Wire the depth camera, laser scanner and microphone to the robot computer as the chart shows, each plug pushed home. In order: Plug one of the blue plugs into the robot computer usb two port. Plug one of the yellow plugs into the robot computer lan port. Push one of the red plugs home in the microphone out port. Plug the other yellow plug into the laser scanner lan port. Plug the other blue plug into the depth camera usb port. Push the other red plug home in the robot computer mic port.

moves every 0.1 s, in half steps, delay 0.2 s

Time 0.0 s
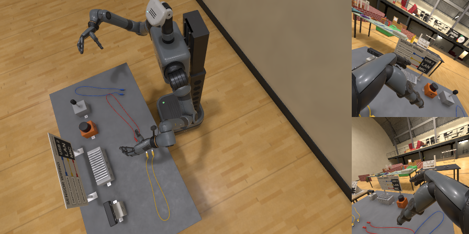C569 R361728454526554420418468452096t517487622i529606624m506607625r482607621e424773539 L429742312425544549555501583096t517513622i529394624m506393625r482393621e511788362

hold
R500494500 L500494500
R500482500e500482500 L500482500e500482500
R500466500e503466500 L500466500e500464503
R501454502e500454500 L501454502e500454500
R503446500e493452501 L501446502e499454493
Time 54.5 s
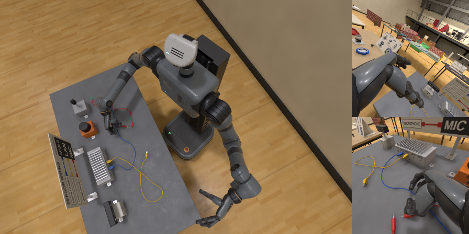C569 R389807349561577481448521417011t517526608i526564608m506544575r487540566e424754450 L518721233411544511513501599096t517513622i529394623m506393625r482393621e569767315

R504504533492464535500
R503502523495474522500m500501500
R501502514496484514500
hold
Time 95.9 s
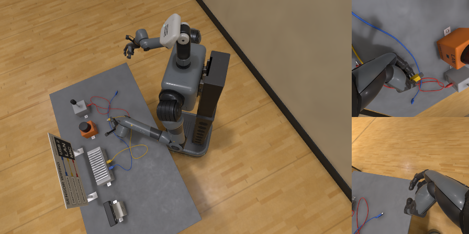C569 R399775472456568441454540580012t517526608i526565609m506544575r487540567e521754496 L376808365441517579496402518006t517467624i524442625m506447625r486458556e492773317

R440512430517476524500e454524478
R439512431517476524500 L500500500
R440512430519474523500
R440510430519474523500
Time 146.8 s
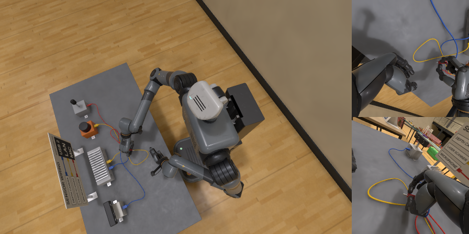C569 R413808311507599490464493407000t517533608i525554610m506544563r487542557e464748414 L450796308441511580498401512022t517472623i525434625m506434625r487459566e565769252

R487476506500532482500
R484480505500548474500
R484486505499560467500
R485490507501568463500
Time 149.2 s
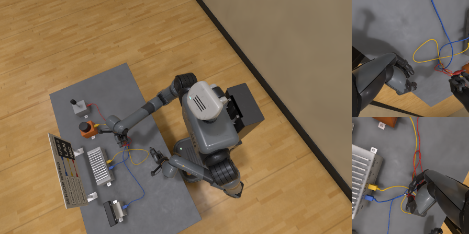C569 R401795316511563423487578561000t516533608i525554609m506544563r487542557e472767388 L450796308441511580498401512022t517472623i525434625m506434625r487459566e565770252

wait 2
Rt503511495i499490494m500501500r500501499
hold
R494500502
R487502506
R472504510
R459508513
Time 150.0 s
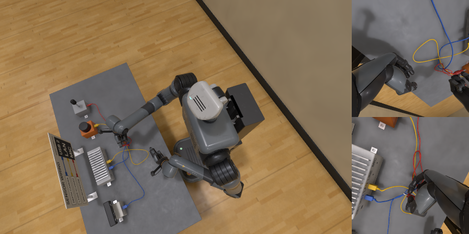C569 R401795316511563423487578561000t516533608i525554610m506545563r486543556e472767388 L450796308441511580498401512022t517472623i525434625m506434625r487459566e565770252

R450512515500496500500
R447518515502494499500
R450522515503492497500
R456522513503490497500
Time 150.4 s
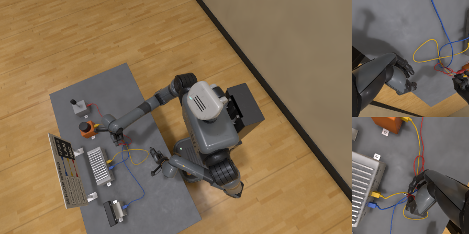C569 R393797319512563423486578561000t516533608i525554610m506545563r486543556e467764387 L450796308441511580498401512022t517472623i525434625m506434625r487459566e565770252

R468518511502492499500
R479512506502494499500
R490506503
hold
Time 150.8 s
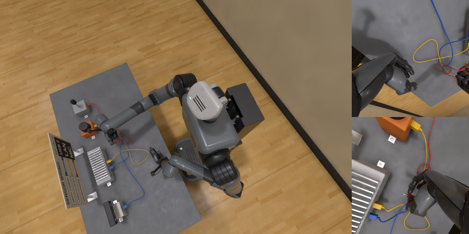C569 R383801322519563425484577561000t516533608i525554610m506545563r486543556e460760385 L450796308441511580498401512022t517472623i525434625m506434625r487459566e565770252

hold
R495506497500500500500
R487514490502498499500
R478520482502496496500
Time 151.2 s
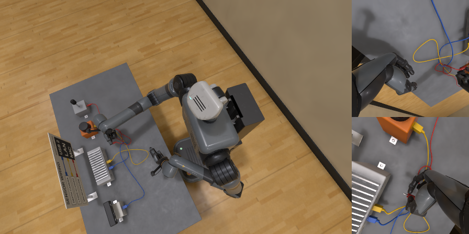C569 R382802322520564426483577561000t516533608i525554610m506545563r486543556e458759384 L450796308441511580498401512022t517472623i525434625m506434625r487459566e565770252

R471526474502494493500
R468526474503496495500
R469524478503498497500
R475516485502498499500
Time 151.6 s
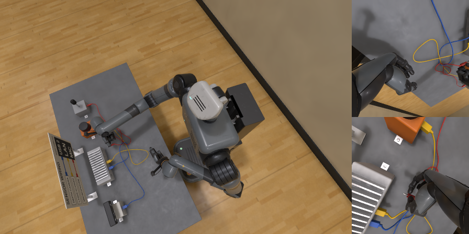C569 R378806319524564427484577562000t516533608i525554610m506545563r486543556e453755378 L450796308441511580498401512022t517472623i525434625m506434625r487459566e565770252

R484508493
R492502496
R497500500
hold
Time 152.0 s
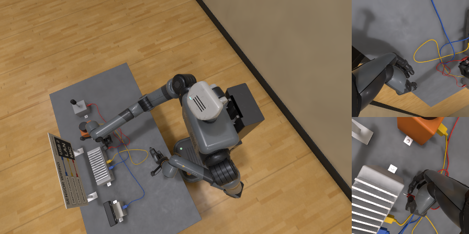C569 R372810315527564428484577562000t516533608i525554610m506545563r486543556e447750371 L450796308441511580498401512022t517472623i525434625m506434625r487459566e565770252

hold
R496500498502502496500
R490500498504502492500
R489498493t504511495
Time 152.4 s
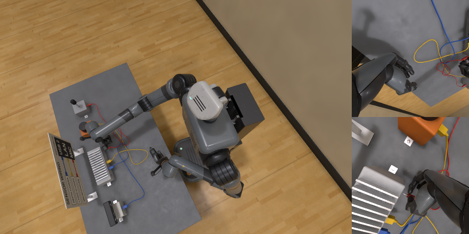C569 R372810315527564428484576563000t516533608i525554610m506545563r486543556e447750370 L450796308441511580498401512022t517472623i525434625m506434625r487459566e565770252

R491498495
R491500495502500499500
R491498495
R491498495
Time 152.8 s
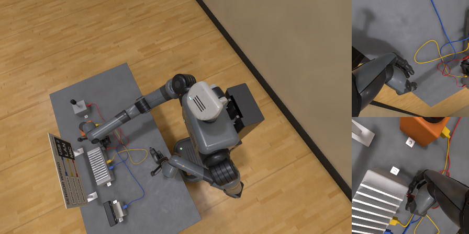C569 R370810314528564429488576564000t517533608i525554610m506545563r486543556e444746366 L450796308441511580498401512022t517472623i525434625m506434625r487459566e565770252

R492498494
hold
R496498495
hold
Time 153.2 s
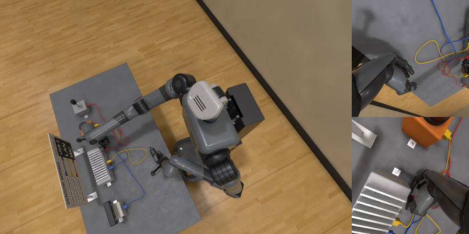C569 R368810314529565429488576564000t517533608i525554610m506545563r486543556e442742363 L450796308441511580498401512022t517472623i525434625m506434625r487459566e565770252

hold
R496498495498500504500 L500500497
R497500497495500507500
R497500497495500509500
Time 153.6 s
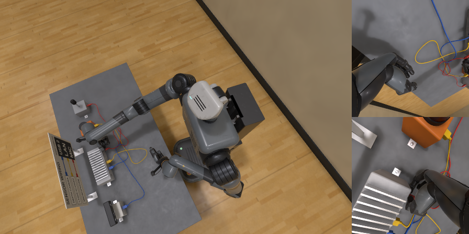C569 R368810314529565429488576564000t517533608i525555610m506545563r486543556e442742362 L450796308442511580498401512022t517472623i525434625m506434625r487459566e565770252

R499500498495500509500
R499500498495500509500
R499500498496500508500
R497498497
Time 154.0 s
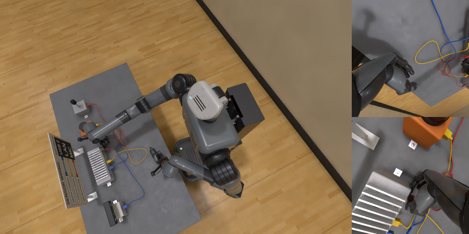C569 R368810314524564427483577562000t517533608i525555610m506545563r486543556e445746366 L450796308441511580498401512022t517472623i525434625m506434625r487459566e566770252

R496498495
R496498498498500501500 L498500501
hold
hold
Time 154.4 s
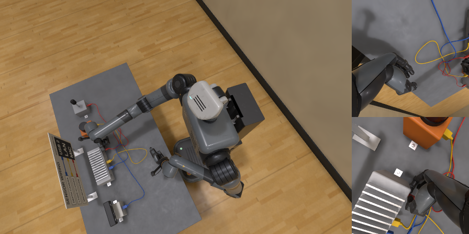C569 R368811313523564426481577561000t517533608i525555610m506545563r486543556e446748368 L450796308441511580498401512022t517472623i525434625m506434625r487459566e566770252

hold
hold
hold
hold
hold
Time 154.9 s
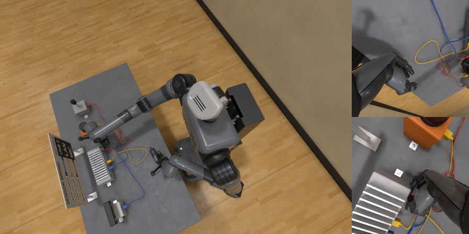C569 R368811313523563426481577561000t517533608i525555610m506545563r486543556e446748368 L450796308441511580498401512022t517472623i525434625m506434625r487459566e565770252

hold
hold
hold
hold
R500500500t502509496
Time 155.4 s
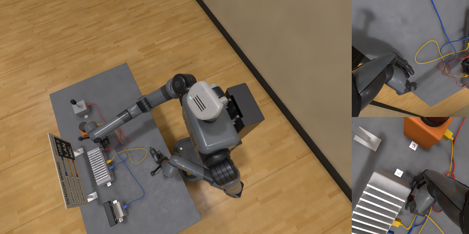C569 R367810313523563426481577560000t517533608i525555610m506545563r486543556e446748368 L450796308441511580498401512022t517472623i525434625m506434625r487459566e565770252

Rt501504498i500495497
R501500502t500499500i500501500
hold
Rt500498500i500502500
R503502500t500497500i500503500
R510502502500506500500t500494500i501509499m500499504r500498504
R518500506500514497500t500493500i501510499m500500506r500497506e516518526
R523498509499518496500t500497499i501507499m500500506r500498507
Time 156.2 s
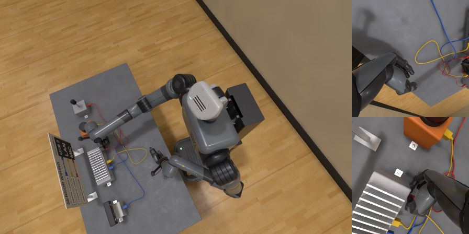C569 R368811313522563426481577560003t517531608i525557610m506545563r486543556e446748368 L450796308441511580498401512022t517472623i525434625m506434625r487459566e565770252

R526498513499518496500m500500506r500499506
R524502511499518496500t500501500m500499505r500500504
R519502508500514497500m500499504r500500503
R513502503500508497500
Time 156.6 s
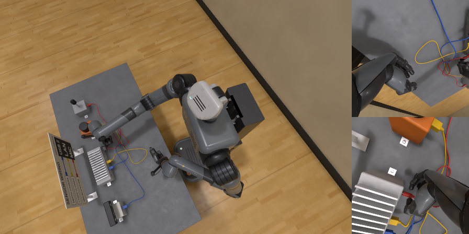C569 R372811315515563424490578562012t517526607i526566609m506544570r487540564e451753374 L450796308441511580498401512022t517472623i525434625m506434625r487459566e565769252

hold
R500500500
hold
Rt500503500i500497500
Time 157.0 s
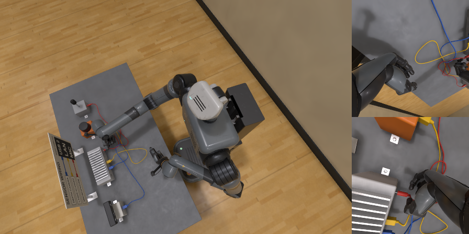C569 R375811316510563423496578563012t517527608i526566609m506543574r487540567e454756376 L450796308441511580498401512022t517472623i525434625m506434625r487459566e565769252

Rt500505500i500495500 L502500499
hold
Ri500495500
Ri500495500
Rt500501500i500495500
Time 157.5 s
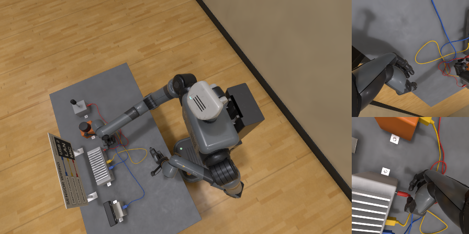C569 R375811316511562423496578562006t517531608i525562609m506543574r487540567e454756376 L450796308441511580498401512022t517472623i525434625m506434625r487459566e566769252

Rt500502500i500495500
Rt500503500i500495500
Rt500504500i500495500
Rt500504500i500496500
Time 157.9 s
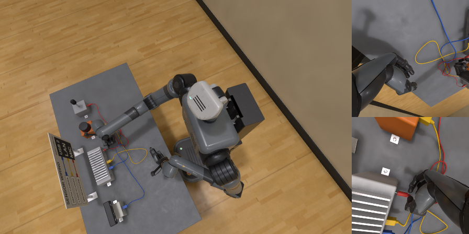C569 R375811316511562423496578562001t518532608i525556609m506543574r487540567e454756376 L450796308441511580498401512022t517472623i525434625m506434625r487459566e566769252

Rt500500499i500499499 L498500501
R496498495t501506496i500494495m500500499r500500499 L500500500
R492498494t502512493i499488491m500500497r500500497
R488496489t503517491i499485489
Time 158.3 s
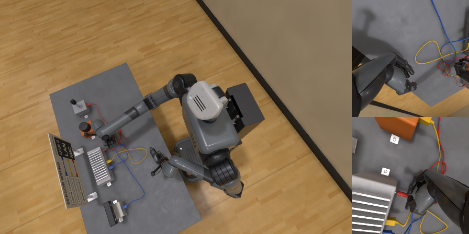C569 R375811316511563423496578562000t517534608i524553610m506543574r487540567e454756376 L450796308441511580498401512022t517472623i525434625m506434625r487459566e565769252

R486494489i499485490m500500497r500500497
R488496489m500500497r500500497
R490494488t505511495i499489493m500500497r500500497
R496496495t504511496i499490494m500500497r500500497
